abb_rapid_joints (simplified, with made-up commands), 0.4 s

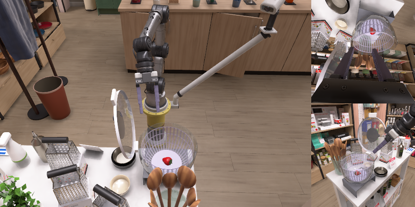R joints 14 -32 25 104 19 47 -30, 345 -27 271, 63 9 -77, -12 99 2, 50. Camera 915 -9 828, -74 1 -68, 1 100 0
MoveAbsJ [14.1,-32.1,25.5,103.8,19.5,47.1,-29.5], v10, fine, tool0;
g_MoveTo 49.6;

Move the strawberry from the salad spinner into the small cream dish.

MoveAbsJ [2.6,-10.7,24.0,86.4,12.6,55.9,-43.3], v300, fine, tool0;
g_MoveTo 54.6;
